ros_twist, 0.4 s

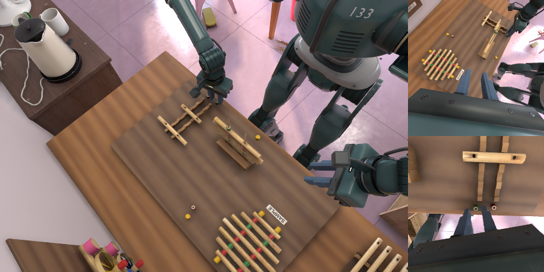R 349 -195 874, 0 0 -100, 26 -97 0, 25. L 431 214 1115, 18 -55 -81, -95 -30 0, 25. Base. Camera 679 217 1721, -21 -36 -91, -72 68 -10

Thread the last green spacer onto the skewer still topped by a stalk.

right_twist: {linear: {x: 0.000, y: 0.003, z: -0.043}, angular: {x: 0.01, y: 0.02, z: 0.00}}
right_gripper: {position: 0.025}
left_twist: {linear: {x: 0.000, y: 0.000, z: 0.000}, angular: {x: 0.00, y: 0.00, z: 0.00}}
left_gripper: {position: 0.025}
cmd_vel: {linear: {x: 0.000, y: 0.000}, angular: {z: 0.000}}
